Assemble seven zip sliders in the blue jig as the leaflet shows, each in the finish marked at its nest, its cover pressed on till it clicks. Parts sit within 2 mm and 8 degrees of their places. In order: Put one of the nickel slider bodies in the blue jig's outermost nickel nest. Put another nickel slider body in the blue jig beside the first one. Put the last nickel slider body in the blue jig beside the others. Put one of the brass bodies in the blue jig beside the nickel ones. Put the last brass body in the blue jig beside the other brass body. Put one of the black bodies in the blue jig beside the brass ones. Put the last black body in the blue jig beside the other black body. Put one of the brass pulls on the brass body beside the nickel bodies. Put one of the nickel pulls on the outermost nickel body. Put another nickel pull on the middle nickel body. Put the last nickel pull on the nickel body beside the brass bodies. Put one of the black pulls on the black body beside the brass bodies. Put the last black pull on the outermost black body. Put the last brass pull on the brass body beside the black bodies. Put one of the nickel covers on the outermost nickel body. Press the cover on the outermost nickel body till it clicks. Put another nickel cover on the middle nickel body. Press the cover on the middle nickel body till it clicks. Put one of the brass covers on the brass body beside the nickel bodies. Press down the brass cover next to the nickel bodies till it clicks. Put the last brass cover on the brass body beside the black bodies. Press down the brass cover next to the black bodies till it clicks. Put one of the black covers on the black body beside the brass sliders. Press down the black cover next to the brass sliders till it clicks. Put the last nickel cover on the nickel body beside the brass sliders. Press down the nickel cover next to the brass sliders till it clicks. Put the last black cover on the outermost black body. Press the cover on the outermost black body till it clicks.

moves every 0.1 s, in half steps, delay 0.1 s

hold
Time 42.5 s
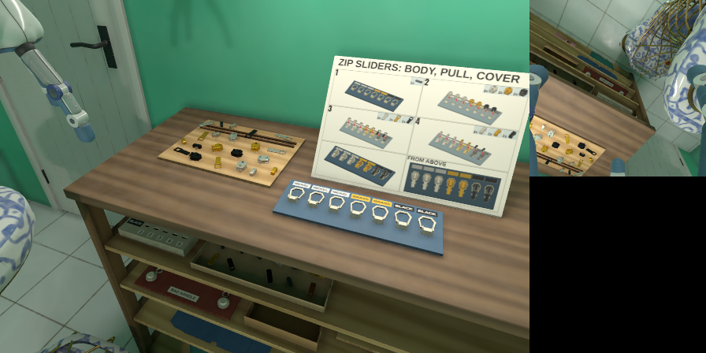C535 R428544345501600500406500534142t500418647i571541647m429541647e356489307

Re494492511
Re485482528
Re480480537
hold
hold
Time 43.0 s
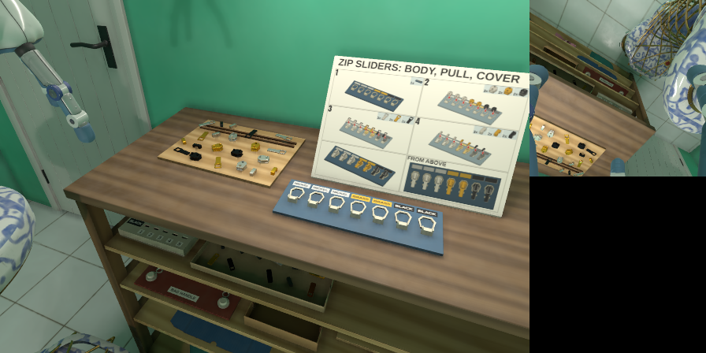C535 R428544345500600500406500534142t500418647i571541647m429541647e354486312

hold
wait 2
B500498500
B501492500
B503485499
B504478498
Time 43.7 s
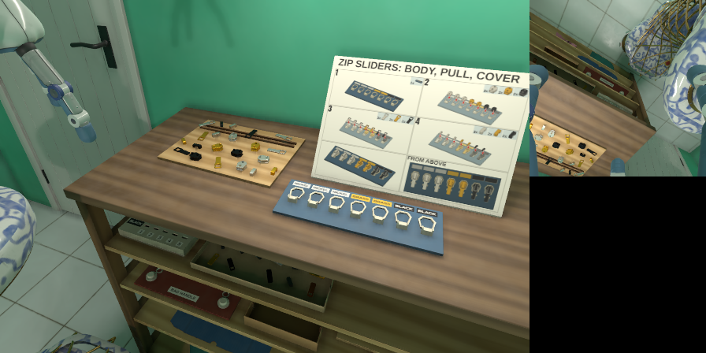C535 R429544345501600500406501534142t500418647i571541647m429541647e355486312

B504471498
B505464498
B506459497
B507454497
B508450497
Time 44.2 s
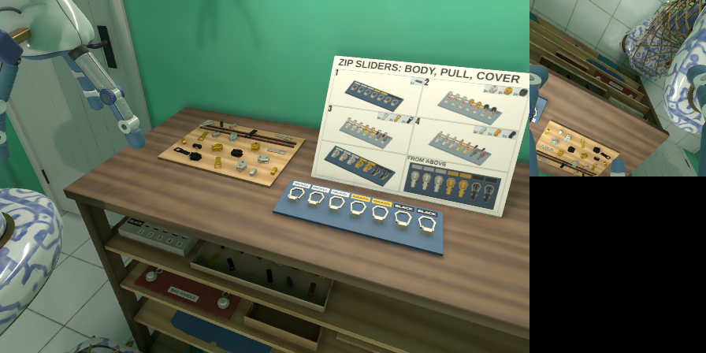C535 R450544340501600500406501535142t500418647i571541647m429541647e377486308

B508447497
B508445497
B508444496
B509444496
B509446497
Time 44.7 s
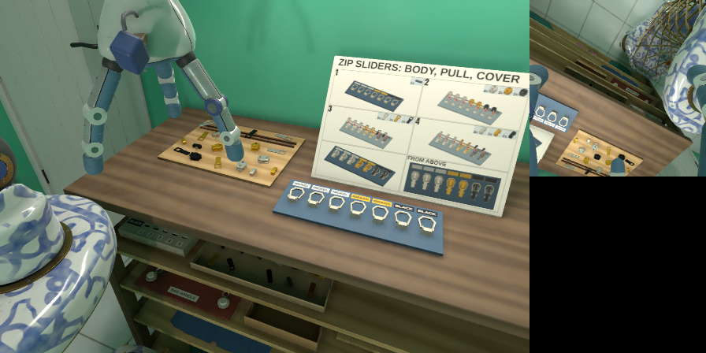C535 R476544333501600500407500536142t500418647i571541647m429541647e401486302

B508448497
B507452497
B506456497
B506461498
B505467498
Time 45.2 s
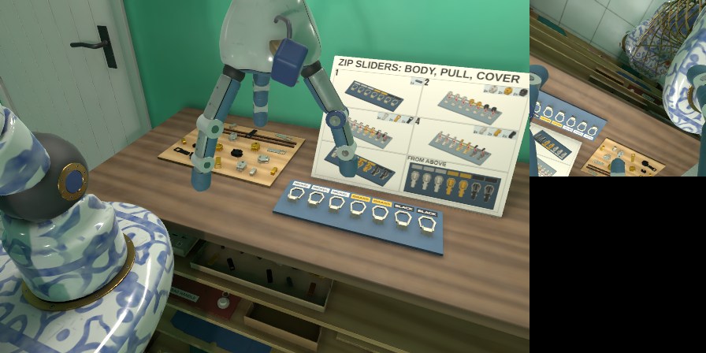C535 R504544326500600500407500537142t500418647i571541647m429541647e428486296

B504474498
B503481499
B502488499
hold
hold
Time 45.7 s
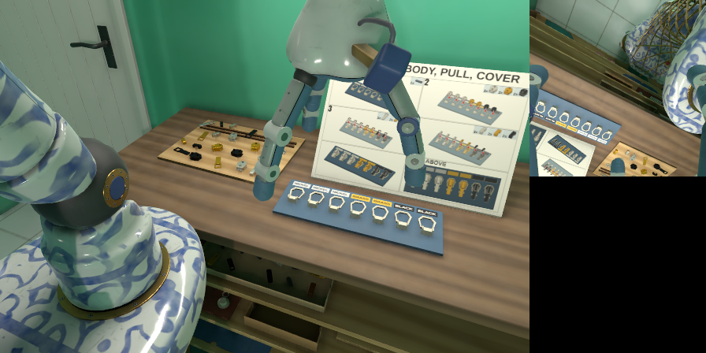C535 R517544322500600500407500538142t500418647i571541647m429541647e440486293

hold
hold
hold
hold
hold
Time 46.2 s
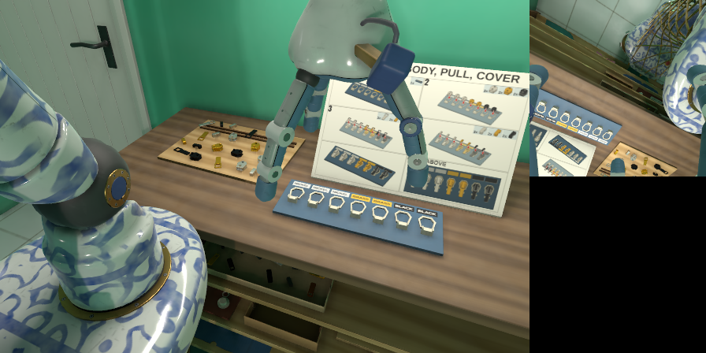C535 R517544322501600500407500538142t500418647i571541647m429541647e441486293

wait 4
R501502503
R498510519500498500500t500506500i495497500m505497500
R494520535500496500500t500512500i490494500m510494500
R494526546500494500500t500511500i490494500m510494500
R495530553500492500500t500509499i491495499m509495499
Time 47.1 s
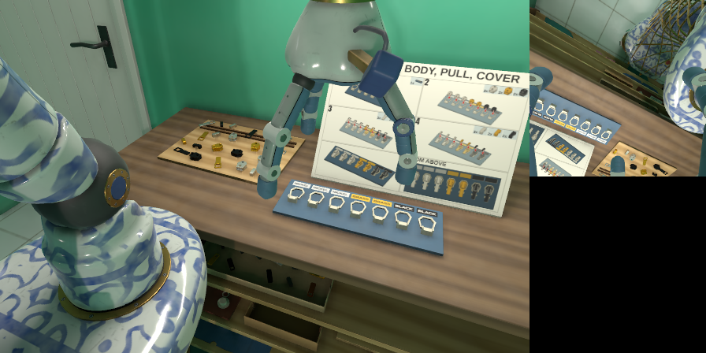C535 R516547327501600500407500536129t500427647i563536647m437536647e442485294

R493530556500492500500t500506500i491495500m509495500
R493530556502492501500t500505500i490495500m510495500
R494530555503492499500t500506500i490494500m510494500
R494532555501492498500t500507500i490494500m510494500
R493532556500492500500t500508500i490494500m510494500
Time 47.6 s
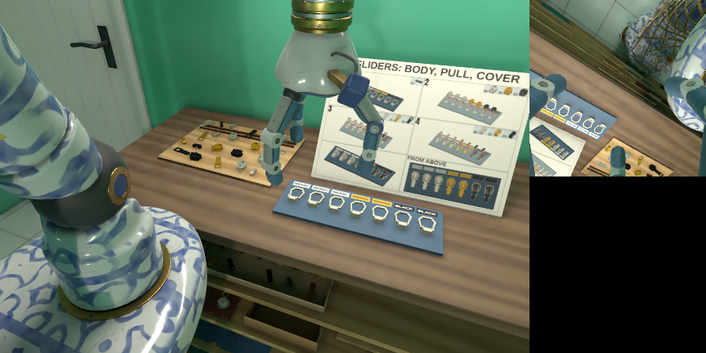C535 R515555341500600500404500529103t500437647i550529647m450529647e445483299

R493530556502492501500t500508500i490494498m510494498
R494530555503492499500t500508500i490494494m510494494
R492530554501490498500t500508500i490494490m510494490
R493530556500492500500t500508500i489494488m511494488
R494532555502492501500t500511495i490494492m510494492
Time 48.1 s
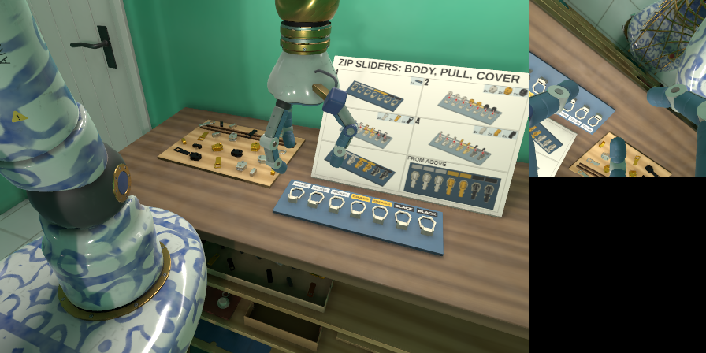C535 R512565359501600499402501520066t500451647i532518639m468518639e451479312

R494530555503492499500t500512491i491495496m509495496
R491528556503492499500t500511488i498499499m502499499
R490526557502492501500t500512490i497498499m503498499
R488526557500492500500t500509495
R488524557501492498500t500507498
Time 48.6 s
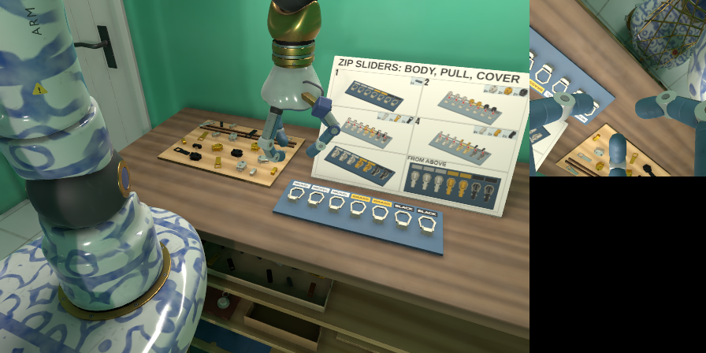C535 R510573375500600499401500513039t500470633i523513633m477513633e452476331

R487524558503492499500t500498503i497498499m503498499
R486522557502492501500t500501500i490494495m510494495
R484520557502492501500t500498499i500500501m500500501
R483520558503492499500t500504498i502501501m498501501
R481518558503492499500i505503502m495503502
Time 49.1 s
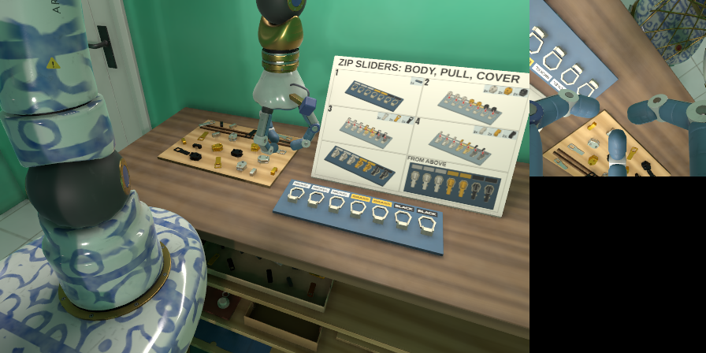C535 R506579389500600499400500505028t500472633i516509630m484509630e448477348

R481518558500492500500
R481518558500492500500
R481518558502492501500
R481518558502492501500
R481518558503492499500
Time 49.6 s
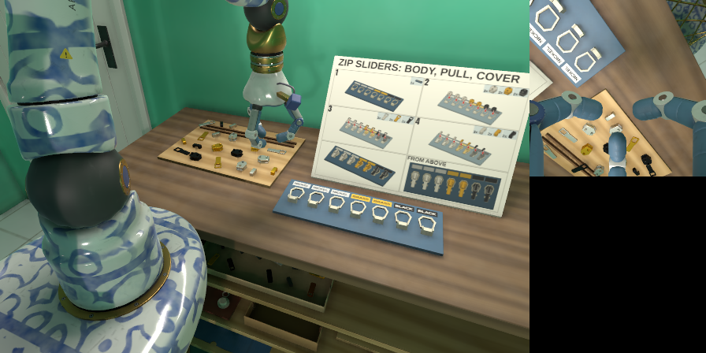C535 R500585407500600499400500497033t500475632i521512632m479512632e445482365

R481518558503492499500
R481518558502492501500
R482518560502492501500e489524546
R480518559500492500500
R479518557500492500500
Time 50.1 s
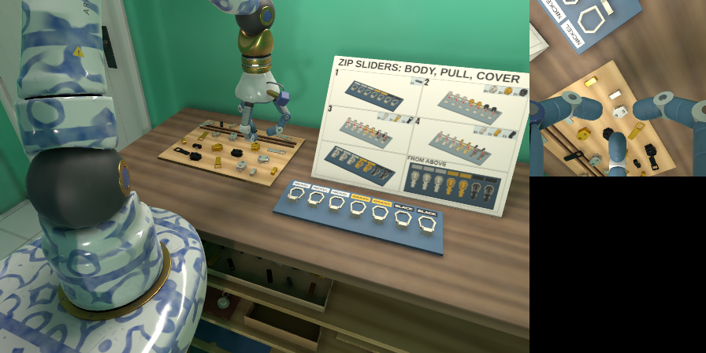C535 R494591424500600500401500489033t500475632i521512632m479512632e442488377

R482518556503492499500
R483518558503492499500
R480518559502492501500
R480518559502492501500
R481518558502492501500
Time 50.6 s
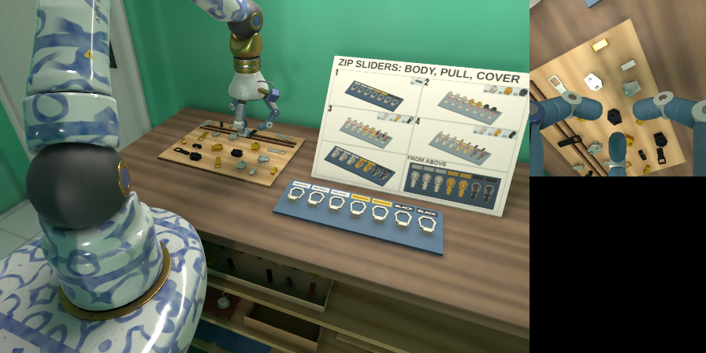C535 R489596439500600500402500482033t500475632i521512632m479512632e441493386

R481518558503492499500
R483518558501492498500e492534536
R480518559500492500500e493538537
R480520559502492501500e497536534
R481518558502492501500
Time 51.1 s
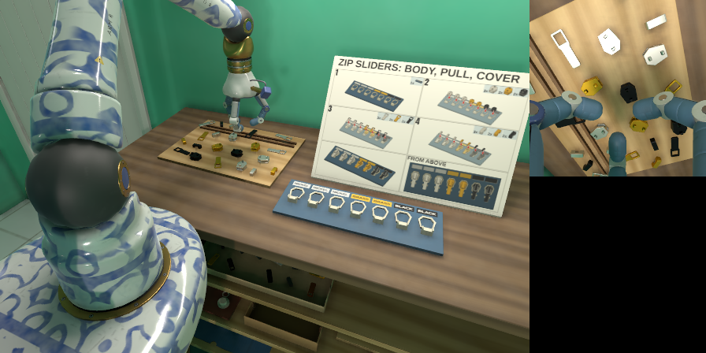C535 R483601455500600499403500474033t500475632i521512632m479512632e440503396

R480518559503490499500
R481520558503492499500
R485516550502494501500
R488512539502494501500
R492506521
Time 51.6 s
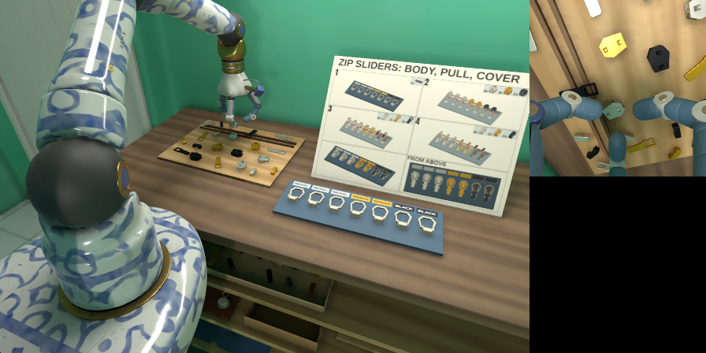C535 R478606472500600499406500466033t500475632i521512632m479512632e441515405

R497502507
R500500500
hold
hold
hold
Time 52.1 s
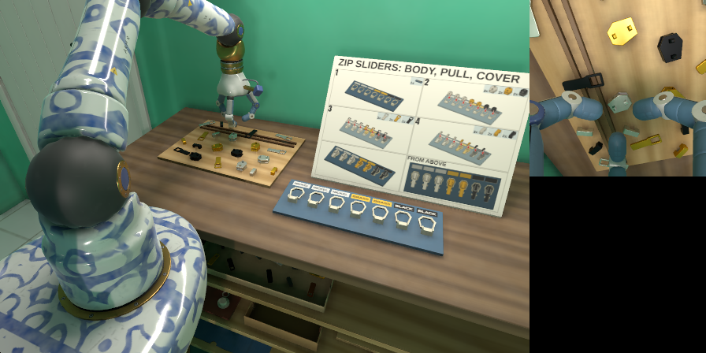C535 R477607473500600500406500465033t500475632i521512632m479512632e441516406

hold
R503498499
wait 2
R500500500
hold
R497506501
R493518501
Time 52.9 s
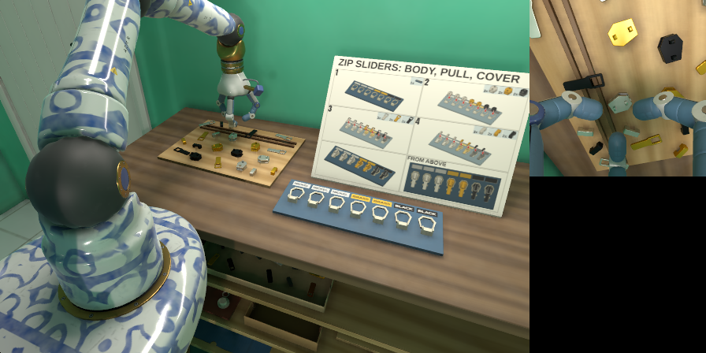C535 R477607473500600500406500465033t500475632i521512632m479512632e442516406

R488530503
R485538504
R488540503502498501500
R490536502e491518509
R496526500
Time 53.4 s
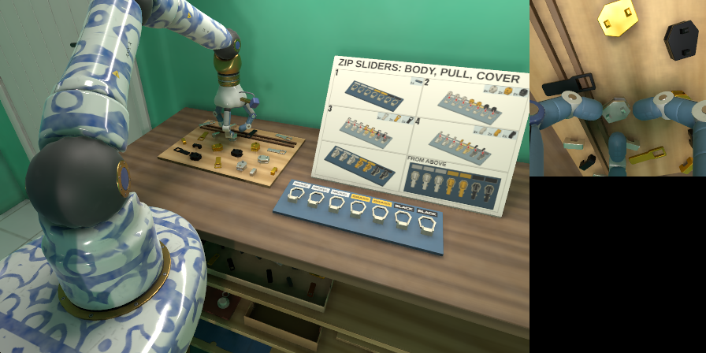C535 R474617474499600501406500465033t500475632i521512632m479512632e440520408

R497518501
R500510500
R500504500
hold
Rt500504500i498499500m502499500
Rt500506500i496498500m504498500
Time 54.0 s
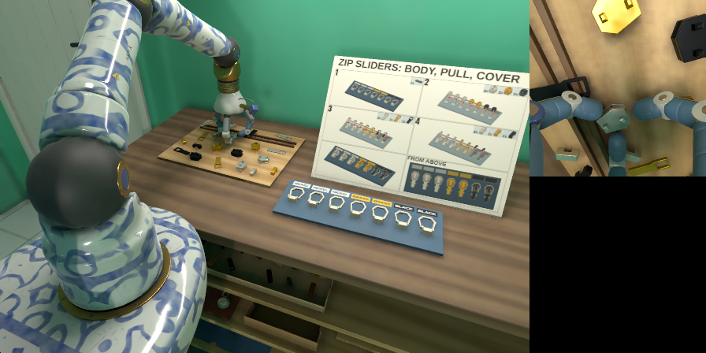C535 R474620474499600501407500465033t500475632i521512632m479512632e440522409

Ri496498500m504498500
Rt500504500i496498500m504498500
Rt500503500i496498500m504498500
Rt500498500i496498500m499500500
Rt500499500i499500500m501499500
